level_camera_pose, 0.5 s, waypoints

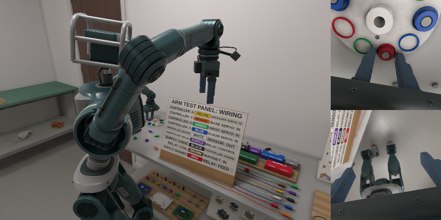R 140 216 683, 0 100 0, 4 0 -100, 110. L -130 678 1516, -9 99 15, -85 0 -53, 33. Base. Camera 701, 0 37 93, 100 0 0
R535554421500600500504500400110 L468669629491599515415500447033 B500500500

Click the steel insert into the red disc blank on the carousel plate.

L467667630491599515415500447033
